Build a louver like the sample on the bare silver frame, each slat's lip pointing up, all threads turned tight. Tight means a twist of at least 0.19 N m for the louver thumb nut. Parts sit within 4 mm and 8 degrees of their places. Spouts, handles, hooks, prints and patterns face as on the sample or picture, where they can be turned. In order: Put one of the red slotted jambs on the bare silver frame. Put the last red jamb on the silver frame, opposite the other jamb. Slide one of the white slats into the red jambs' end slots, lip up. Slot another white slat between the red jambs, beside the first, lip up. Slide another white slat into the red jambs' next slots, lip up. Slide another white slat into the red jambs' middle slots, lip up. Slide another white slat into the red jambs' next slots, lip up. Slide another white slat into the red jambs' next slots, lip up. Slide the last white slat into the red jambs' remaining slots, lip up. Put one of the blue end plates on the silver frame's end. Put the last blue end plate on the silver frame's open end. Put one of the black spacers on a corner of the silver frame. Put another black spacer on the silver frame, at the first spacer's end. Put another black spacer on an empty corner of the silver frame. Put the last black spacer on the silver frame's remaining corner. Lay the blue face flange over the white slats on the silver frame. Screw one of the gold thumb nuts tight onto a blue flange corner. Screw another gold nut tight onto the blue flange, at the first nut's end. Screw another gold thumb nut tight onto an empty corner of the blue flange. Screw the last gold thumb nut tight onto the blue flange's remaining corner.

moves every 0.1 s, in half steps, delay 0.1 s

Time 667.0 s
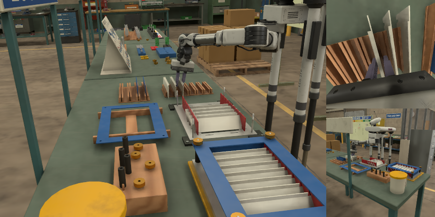C521 R516614626482598498402482487018e592546566

hold
hold
hold
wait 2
R500496500
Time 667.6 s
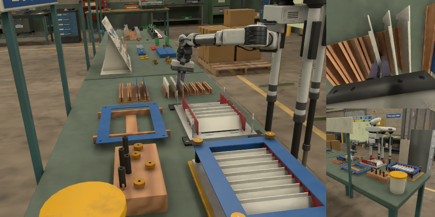C521 R516614626482598498402482487006e592546566

R500482500
R500460500
R498430499
R499408497501502498500
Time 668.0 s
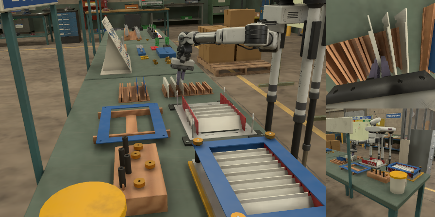C521 R516611626483598498402482487006e593545566

R506410485501510494500
R513430471500520489500e519486495
R518462458500530485500
R521488452501534483500
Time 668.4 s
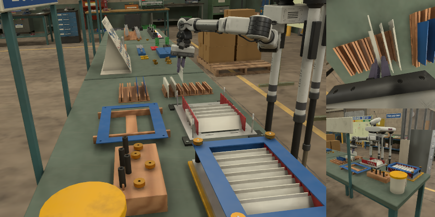C521 R517594623486599499401486494006e596538566

R521500450499534482500
R520502448497534481500
R520502448496536483500
R520504448496536483500
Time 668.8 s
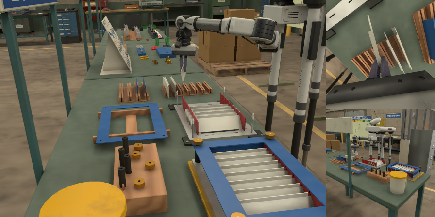C521 R521592613498600500402498518006e599540564

R522502449495534482500
R521502446492534483500
R521502446491536485500
R519502445491536485500
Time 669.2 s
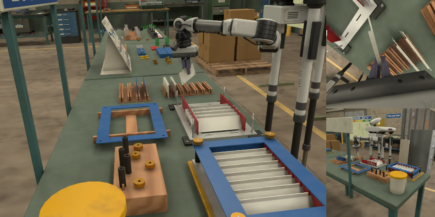C521 R526593602510599496410511541006e600541563

R519500447489534484500
R519500445489534484500
R519502445489534486500e512478503
R518502444488536488500e517466505
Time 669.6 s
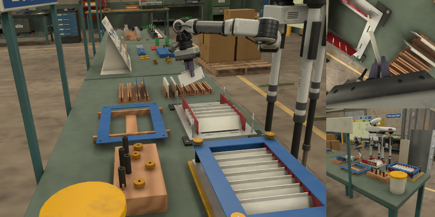C521 R530593591518597485424523561006e602540563

R518500444486536487500e517466505
R518500444485536489500
R518500444485534489500
R516500444484534491500
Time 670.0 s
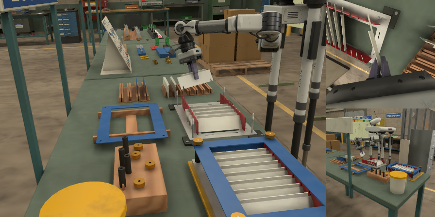C521 R533594580521594471444535575006e605534564

R516500444484534491500
R515500445485536494500
R515500445485536494500e535506489
R514502443483534495500e538508488
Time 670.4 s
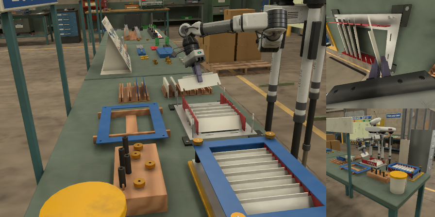C521 R536594568517589457466546582006e611532563

R512508442485532495500e540506489
R511514444486530498500
R511524455490518498500
R507528468496508500500
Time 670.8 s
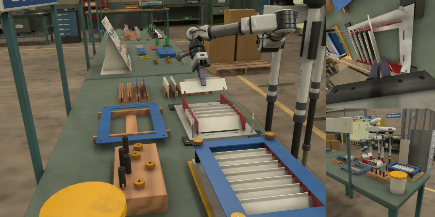C521 R539595556509583444486556582006e619533561

R501522483
R499510493
R501504498
hold
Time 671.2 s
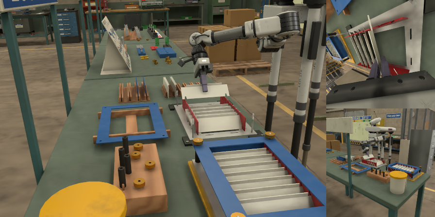C521 R540600552507582443489558581006e621535560

hold
hold
R501506494
R501512487
R503516484
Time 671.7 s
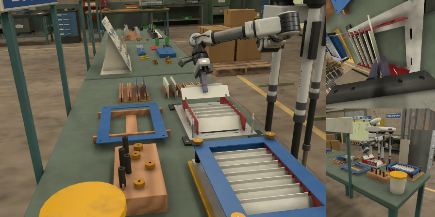C521 R540600551506582443489558581006e621535559

R503516484
R503516484
R501518483
R502518481
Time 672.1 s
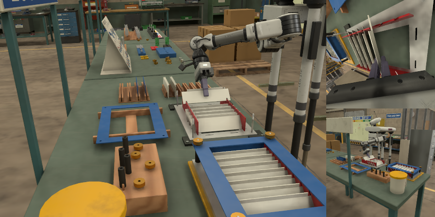C521 R540604548507582443489558581006e622537559

R502518481
R502520479
R503524477
R504530471
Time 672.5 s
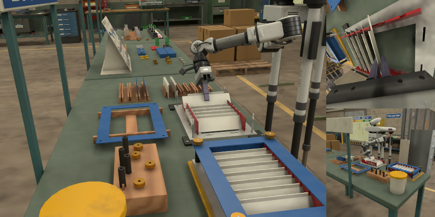C521 R541608544507582443489558581006e623539558

R505532469
R505528474
R504518480
R502508490
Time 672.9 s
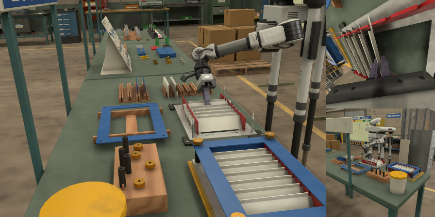C521 R541614538507582442489558581006e624543557

hold
hold
R500502500500500500510
R500502500500500500509
hold
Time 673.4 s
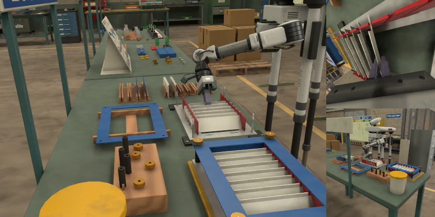C521 R542615537507581442489558581006e624543557

hold
R499496502
R497482512
R496464524
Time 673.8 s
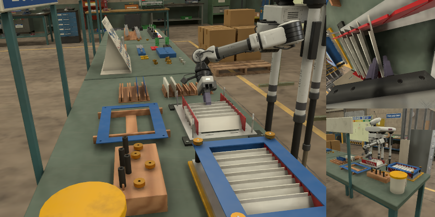C521 R542615537507581442489558581015e624543557

R495438537
R493422547500498500503
R488436558506486501500
R482464566514472502500
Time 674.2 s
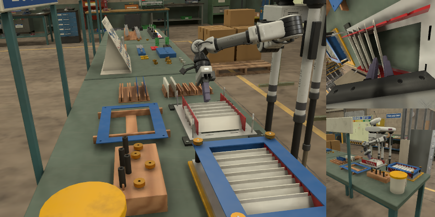C521 R541604544507581442489558581015e623537559

R479490567518464503500
R478500565517464505500
R478502565517464505500
R478502565517464507500
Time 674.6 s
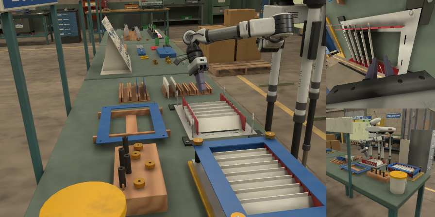C521 R537599557516587454470549582018e615537560

R478502565517464507500
R478502565516464509500
R477502564515464511500
R477502564512464512500e476492511
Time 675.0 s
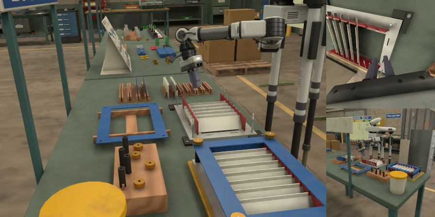C521 R533600571521593469447537576018e607540561

R475502563512464512500e477486512
R475500563512464512500
R475502563513464515500
R475502563511464516500
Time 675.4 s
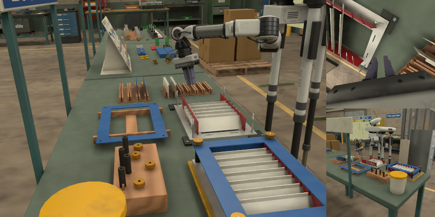C521 R528600584519597483427525563018e602539563

R474502565511464516500
R472502564511464516500
R473502562508464517500e487516501
R472500560505464518500e487518501
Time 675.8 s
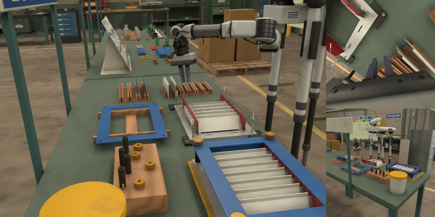C521 R522600597511599494411512544018e599540564

R471500562505466518500e486514503
R471500562505464518500
R472500560505464518500
R473500558503464519500
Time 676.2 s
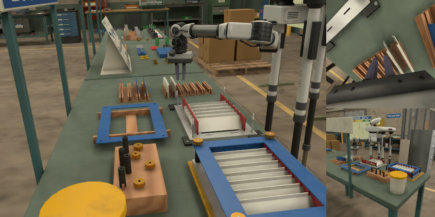C521 R517600609500600500402500520018e596543565

R474500556501466518500
R475502552499468517500
R480504541501474513500
R485504529500482509500
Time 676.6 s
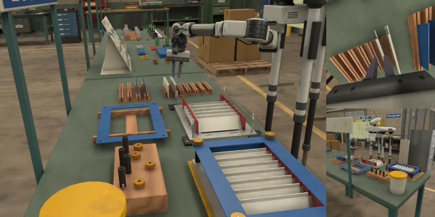C521 R511600621487599499401487496018e592540567

R493504517500490504500
hold
hold
R500500500
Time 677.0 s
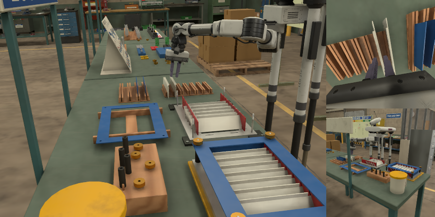C521 R509601625483599498402483487018e590540569

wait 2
R496516498
R494532499
R491548500
R491550500499500502500
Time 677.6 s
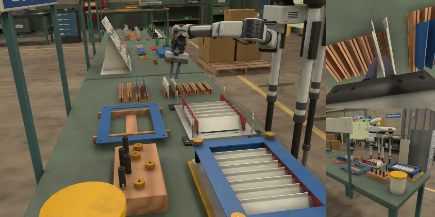C521 R509604625483599498402483487018e589541569

R492546499
R494536498
R496520498
hold
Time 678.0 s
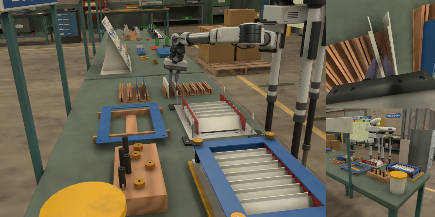C521 R507613624483598498402483487018e587545569

hold
R500500500500500500482
hold
hold
hold
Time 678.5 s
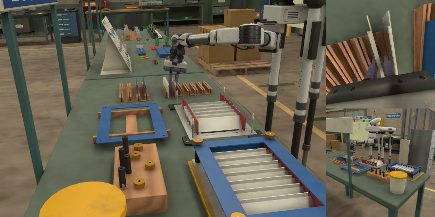C521 R507614624482598498402482487015e587546569

hold
hold
R500498500
R500482500
R500460500
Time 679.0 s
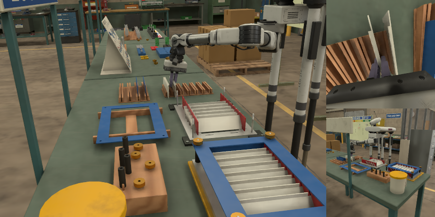C521 R507614625483598498402483487006e587546569

R500428500
R502408496
R508410486501510494500e514468502
R516430474501522487500e514484497
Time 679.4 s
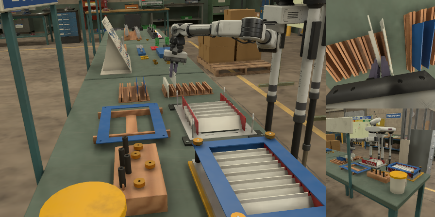C521 R507599624483598498402482488006e589540570

R521462466500530485500e515500491
R526488461500532485500
R527502457499534482500
R528502455497536481500
